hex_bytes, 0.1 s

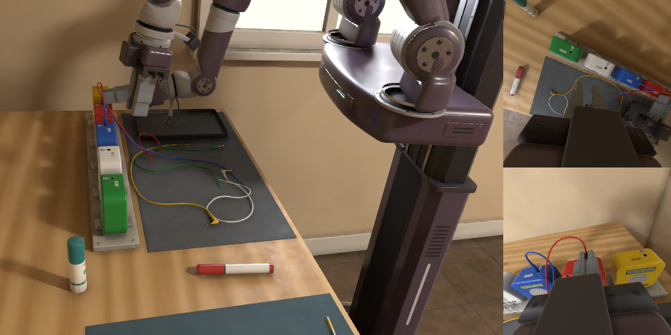R -281 480 1119, -94 18 -29, -29 0 96, 5. L -167 388 874, -18 98 -7, -50 -3 86, 18. Camera 602, 6 49 87, 99 -11 0

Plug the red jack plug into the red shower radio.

7FD800808800800800FF8805803804800800800CF8
